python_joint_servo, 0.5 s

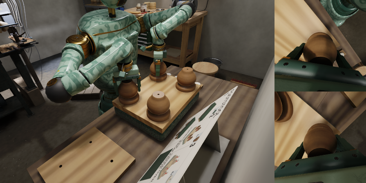R joints 87 51 -64 135 -139 135 70, 382 -200 129, 0 -1 -100, -63 -77 0, 96. L joints 121 24 -102 123 -104 92 -77, 378 56 129, -2 -1 -100, -56 83 0, 96. Torso joints 230. Base. Camera 847 -623 568, -56 59 -58, 75 65 -7
right.servo_j([1.511, 0.888, -1.125, 2.347, -2.432, 2.364, 1.222])
right.gripper.move(0.096)
left.servo_j([2.114, 0.419, -1.776, 2.150, -1.823, 1.603, -1.346])
left.gripper.move(0.096)
torso.move(0.230)
base.move(0.000, 0.000, 0.000)

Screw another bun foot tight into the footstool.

right.servo_j([1.492, 0.884, -1.099, 2.348, -2.443, 2.380, 2.199])
right.gripper.move(0.086)
left.servo_j([2.179, 0.402, -1.839, 2.145, -1.773, 1.535, -2.330])
left.gripper.move(0.086)
